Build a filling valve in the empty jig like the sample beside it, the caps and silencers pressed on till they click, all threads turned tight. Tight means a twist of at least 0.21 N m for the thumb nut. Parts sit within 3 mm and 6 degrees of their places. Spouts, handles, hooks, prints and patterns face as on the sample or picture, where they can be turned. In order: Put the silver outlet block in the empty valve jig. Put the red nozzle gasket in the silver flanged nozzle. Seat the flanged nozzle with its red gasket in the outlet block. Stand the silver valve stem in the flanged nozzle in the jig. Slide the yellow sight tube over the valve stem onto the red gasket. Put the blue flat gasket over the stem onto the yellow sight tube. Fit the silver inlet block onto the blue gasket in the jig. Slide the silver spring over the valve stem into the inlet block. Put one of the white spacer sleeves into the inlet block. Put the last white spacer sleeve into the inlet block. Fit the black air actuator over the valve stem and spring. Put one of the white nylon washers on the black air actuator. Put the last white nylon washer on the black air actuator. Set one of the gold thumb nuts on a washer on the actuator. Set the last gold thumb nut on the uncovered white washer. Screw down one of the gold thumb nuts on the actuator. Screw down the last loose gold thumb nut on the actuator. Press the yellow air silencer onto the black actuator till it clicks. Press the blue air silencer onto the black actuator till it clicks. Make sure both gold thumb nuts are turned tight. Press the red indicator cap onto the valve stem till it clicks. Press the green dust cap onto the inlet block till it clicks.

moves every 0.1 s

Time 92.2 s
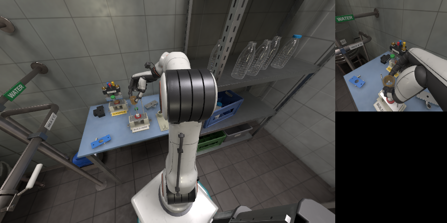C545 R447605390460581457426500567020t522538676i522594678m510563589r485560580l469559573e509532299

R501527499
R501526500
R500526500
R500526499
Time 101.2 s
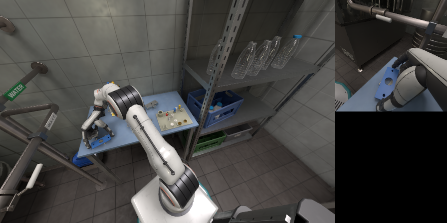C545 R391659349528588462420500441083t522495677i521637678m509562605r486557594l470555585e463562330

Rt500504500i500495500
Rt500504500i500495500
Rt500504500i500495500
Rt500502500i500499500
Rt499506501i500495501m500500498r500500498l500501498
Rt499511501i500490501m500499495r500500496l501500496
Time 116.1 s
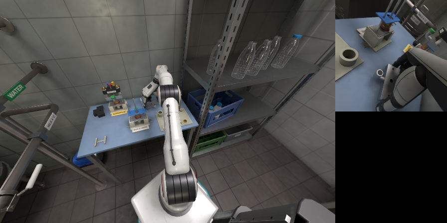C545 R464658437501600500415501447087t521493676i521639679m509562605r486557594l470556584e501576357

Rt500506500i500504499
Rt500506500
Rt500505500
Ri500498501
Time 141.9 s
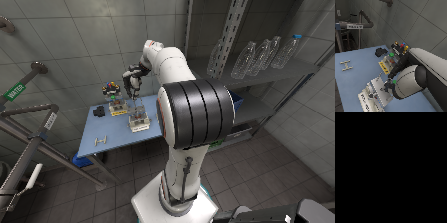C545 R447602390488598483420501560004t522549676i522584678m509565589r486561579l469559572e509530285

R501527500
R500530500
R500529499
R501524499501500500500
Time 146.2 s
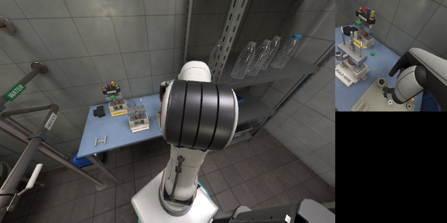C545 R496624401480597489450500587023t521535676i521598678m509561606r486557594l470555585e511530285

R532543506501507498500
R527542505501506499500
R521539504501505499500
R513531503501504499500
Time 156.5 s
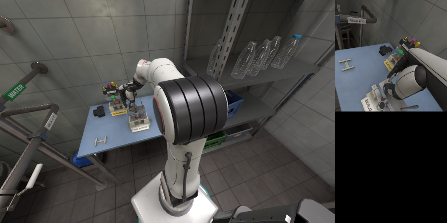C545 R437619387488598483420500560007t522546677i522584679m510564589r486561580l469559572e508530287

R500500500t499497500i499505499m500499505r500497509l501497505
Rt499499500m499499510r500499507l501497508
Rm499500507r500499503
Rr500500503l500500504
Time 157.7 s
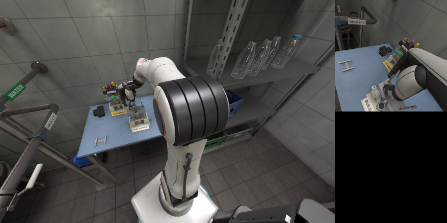C545 R436616387487598483420500560011t521543677i523589678m508562605r486557594l470556585e508530287

R500488500
R501494500
R501498500
Rm499500501
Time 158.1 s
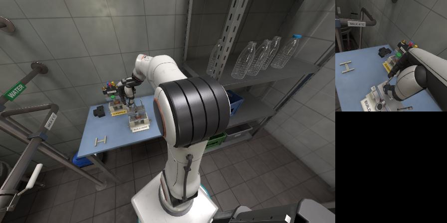C545 R436613387488598483420500560011t521543677i523589678m508562605r486557594l470556585e508530286

hold
Rt500499501i500503501m499500502
Rt499486503i501518504m499501513
Rt499466503i504536503m497520548
Rt501455500i509546499m498552565
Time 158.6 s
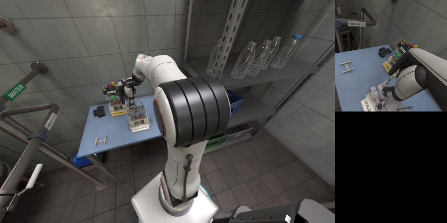C545 R436613387488598483420500560039t520527680i524610682m508564628r486557594l470556585e508530286

Rt501457495i510539495m500581550
Rm501557521
Rm503532502
Rm502513499
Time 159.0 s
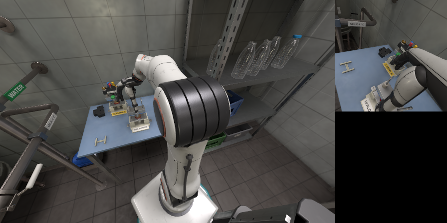C545 R436613387488598483420500560137t521485675i534648677m507641678r486557594l470556585e508530286

hold
Rm501503500
Ri499500500
hold
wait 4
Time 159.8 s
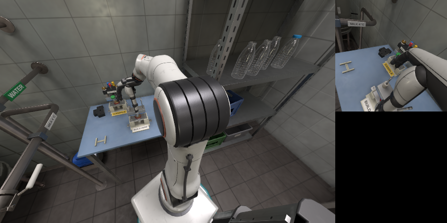C545 R436613387488598483420500560137t521484675i533649677m509649678r486557594l470556585e508530286

R501491500t500510501i500496501m500495500
R502483500t500515501i500491501m500490500
R506477502t500516501i500487500m500487500
R511476504500501499500t500514501i500489500m500487501
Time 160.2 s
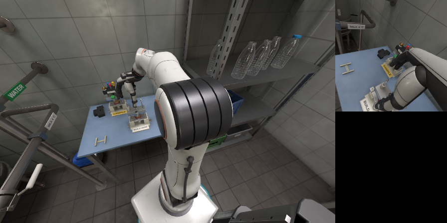C545 R438605388488598484420500560114t522501676i533636678m509637678r486557594l470556585e509530285

R516478506501502499500t500514500i500489499m500487500
R520483508501502499500t500513500i500488500m500488500
R526489510501503498500t500512500i500488500m500488500
R530495513501503498500t500510500i500487500m500488500
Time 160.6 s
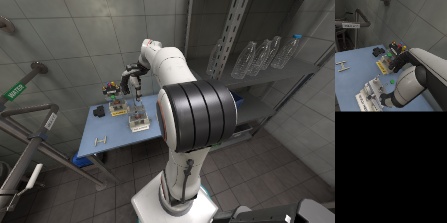C545 R448599392489598486422500563082t522518677i533621678m508620678r486557594l470556585e509530284

R534500515502504498500t500509500i500488500m500488500
R537506515502504498500t500508500i500488500m500488500
R537509515502504498500t500508500i500488500m500488500
R537512515502504497500t500509500i500488500m501488500
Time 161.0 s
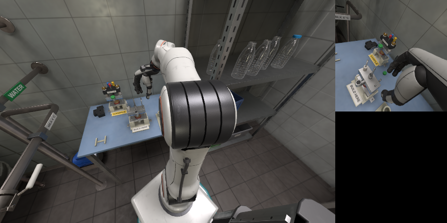C545 R464602399490599489426500568055t521528677i533604678m508604678r486557594l470556585e510530285

R535514515502504497500t500509500i500490500m501495500
R535516515502504497500t500502500i500496500m500495500
R535518514502504497500t500503500i500498500m500496500
R534519514502503497500m500498500
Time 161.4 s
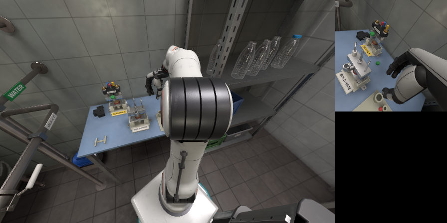C545 R479609406493599492431501572042t522534677i533597678m509597678r486557594l470556585e510530287

R533520514502503498500t500507499i500496500m500497499r500500498l500500498
R533521514502504498500t500502500i501500500m500499500r499500500l500499500
R532522513502504497500r500500501
R531522513502504497500m500501500
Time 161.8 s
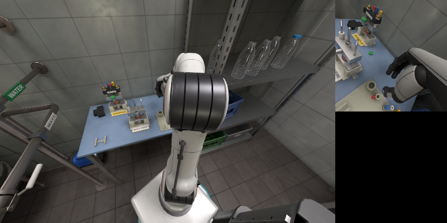C545 R494619412495600495435501576038t521537677i534597678m509596678r486557594l469555585e511531293

R530524513502504498500t500499500l501500500
R530525512502503498500
R529526512502503497500
R528527512502503497500
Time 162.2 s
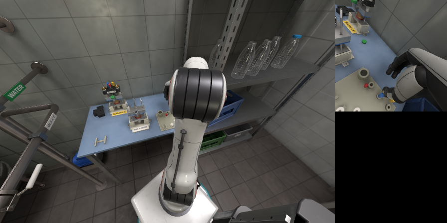C545 R507631418498600497438501579040t521536677i534597678m509597678r486557594l470555585e514532300

R525528510502503498500
R524528509502503498500
R519527507
R513524505502501499500
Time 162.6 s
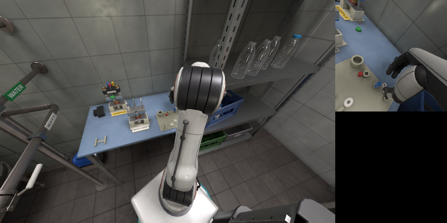C545 R517643422499600499441501581040t521536677i534597678m509597678r486557594l470555585e517534307

R506519502501501499500
R502513500
R500507499
hold
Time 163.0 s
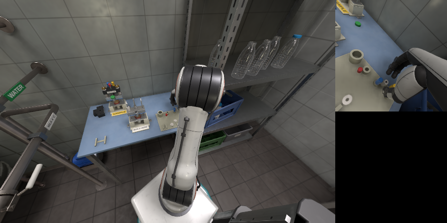C545 R518648422500600499442501581040t521536677i534597678m509597678r486557594l470555585e518536310

hold
hold
hold
R499499500
hold
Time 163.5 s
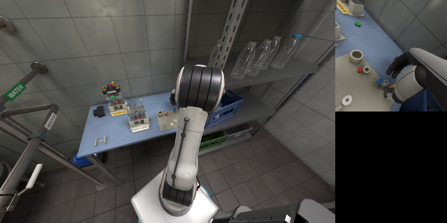C545 R518648423500600499442501581040t521536677i534597678m509597678r486557594l470555585e518536310

hold
hold
R499507499t500505500i499495500m500496500
R499515499
R500516499t500505500i500495500m500496500
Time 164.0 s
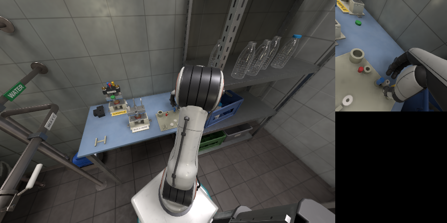C545 R517651423500600499442501581032t522540677i533593678m509594678r486557594l470555585e518536312

R500512499501500500500t500502500i500499500m500499500
R500506499t500506498i500497499m500497499r500500497l500501498
R500502499t500501500i500499500m499500500r500500499l500501500
Rt500505499i500497500m500498500r500500499l500500499
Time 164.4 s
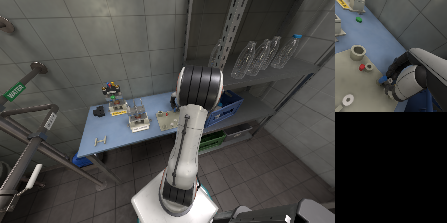C545 R517655423500600500442500581025t522545676i534590677m509591677r486557592l470556583e519537313

Rt501509498i499496499m500496499r500500496l500500496
Rt500500501i500498500m500497500r500500501l500500501
Rt499499502i500497501m500497501
Rt499499501m500498501
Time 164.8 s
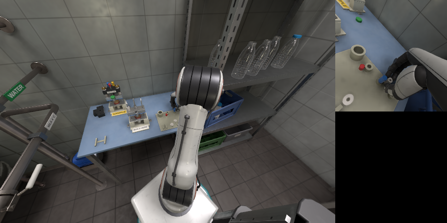C545 R517655422500600500442500581020t522547677i533587678m509588677r486557593l469556584e519537313

Rt500504500i500495500m500496500
Rt500505500i500494500m500495500
Rt500504500i500494500
Rt500504500i500494500m500496500
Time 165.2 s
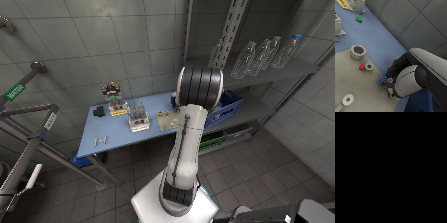C545 R517655422500600500442500581010t521551677i534581679m509583678r486557594l469556585e519537313

Rt500499500i500499499m500495500
Rm500495500
Rt500504499i500496499m500500499
Rt501511497i499494499m500500498r500500498l501500498
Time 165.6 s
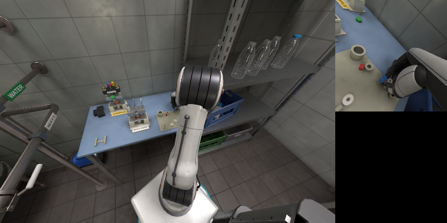C545 R517655423500600500442500581008t521550677i534579678m509579678r486557594l469556585e519537313

Rm500500499r500500496l501501496
Rm500497499r500500496
Rt501509498i499494498m500496499r500500496l501501496
Rr500500496l501501497
